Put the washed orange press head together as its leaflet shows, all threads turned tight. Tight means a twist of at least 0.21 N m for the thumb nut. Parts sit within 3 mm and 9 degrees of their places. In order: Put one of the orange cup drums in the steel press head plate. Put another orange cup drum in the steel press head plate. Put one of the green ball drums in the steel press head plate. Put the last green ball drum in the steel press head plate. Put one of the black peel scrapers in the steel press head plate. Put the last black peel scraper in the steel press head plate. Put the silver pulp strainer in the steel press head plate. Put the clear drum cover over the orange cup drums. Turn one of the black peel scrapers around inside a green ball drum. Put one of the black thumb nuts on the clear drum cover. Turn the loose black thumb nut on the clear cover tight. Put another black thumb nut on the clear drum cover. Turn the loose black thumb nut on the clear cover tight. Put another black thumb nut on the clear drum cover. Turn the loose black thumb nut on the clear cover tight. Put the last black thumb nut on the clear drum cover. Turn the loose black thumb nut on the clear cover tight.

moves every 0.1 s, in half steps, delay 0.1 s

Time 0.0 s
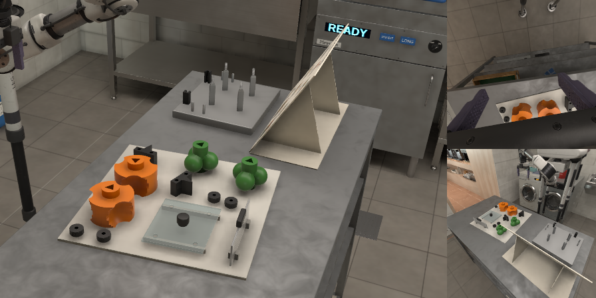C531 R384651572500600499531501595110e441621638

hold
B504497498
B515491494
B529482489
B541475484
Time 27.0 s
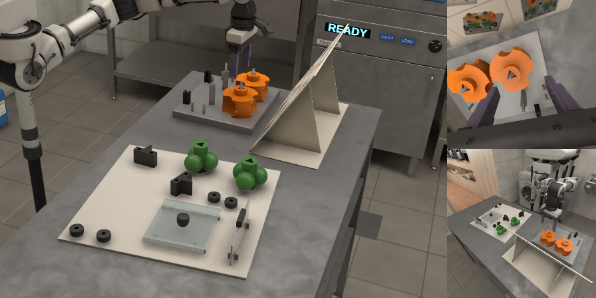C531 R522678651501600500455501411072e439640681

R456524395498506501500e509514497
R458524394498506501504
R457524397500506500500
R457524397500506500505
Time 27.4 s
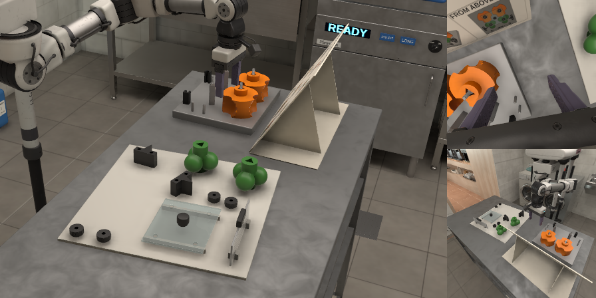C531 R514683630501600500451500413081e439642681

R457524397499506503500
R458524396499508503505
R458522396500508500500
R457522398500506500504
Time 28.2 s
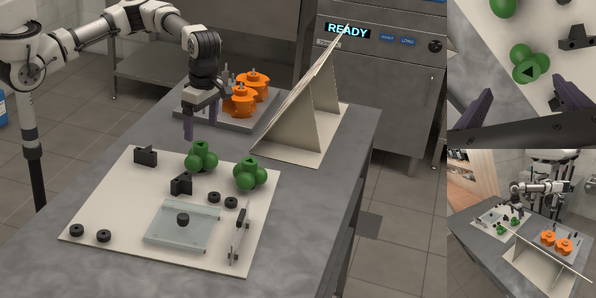C531 R496692589500600500443500418095e451642667

hold
R499502496500502500503
hold
hold
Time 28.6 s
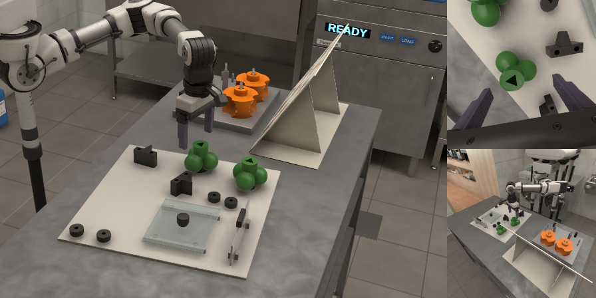C531 R494693583500600500442500418095e453642664

hold
hold
hold
hold
hold
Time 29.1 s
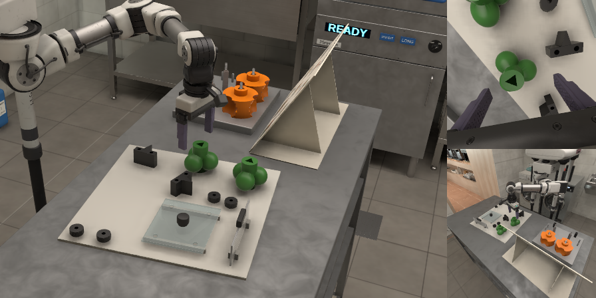C531 R494693583500600500442500419098e453642664

hold
R501500502
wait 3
R505510502500510500500
R510524505500522500500
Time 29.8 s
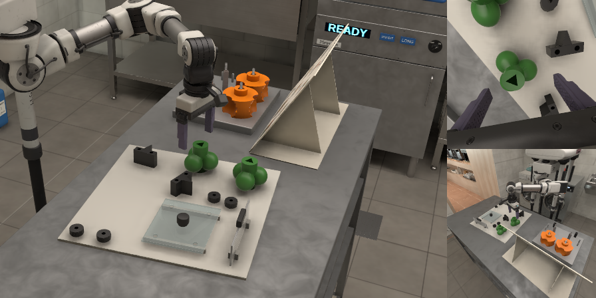C531 R494693584500600500442500419098e453642665

R510540505498520501500
R505550502498510501500
R500554500
R497554499
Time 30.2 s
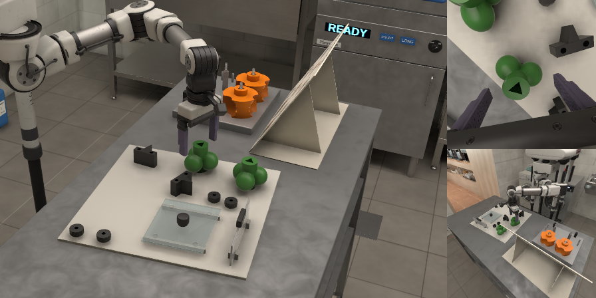C531 R496700584500600499433499426098e454647665

R500550500
R500544500
R500526500
hold
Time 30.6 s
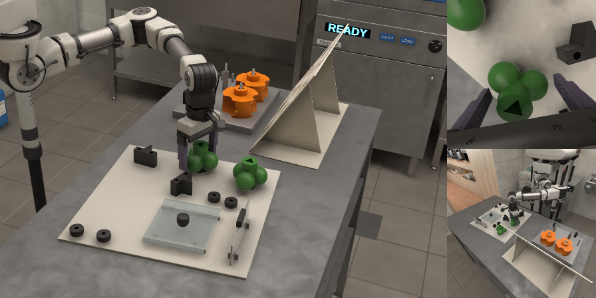C531 R496711584500600499433500426098e455652666

R500500500
R500500500500500500460
R500500500500500500460
R500500500500500500460
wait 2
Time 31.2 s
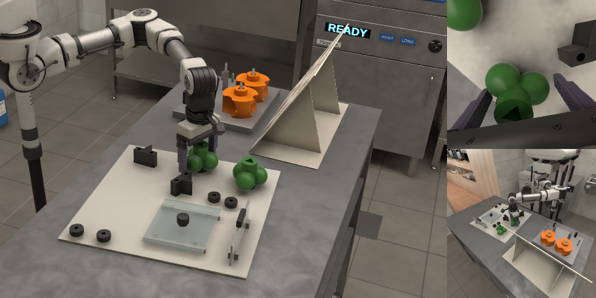C531 R496712584500600499433500426098e455652666

R500500500500500500460
R500500500500500500490
R500500500500500500490
R500500500500500500490
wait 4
R501474504
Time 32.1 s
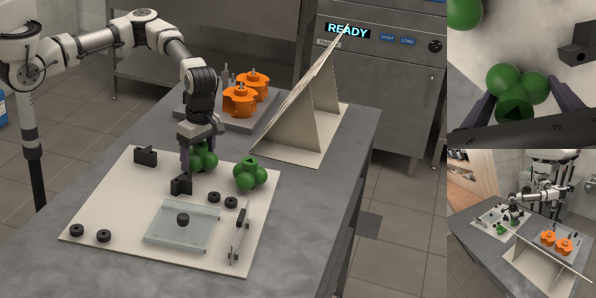C531 R496712584500600499433500426081e455652666

R502448512500498500500e493480505
R505428538500488500500e478470523
R509424567500478500500e465466538
R512434591500472500500e451470554
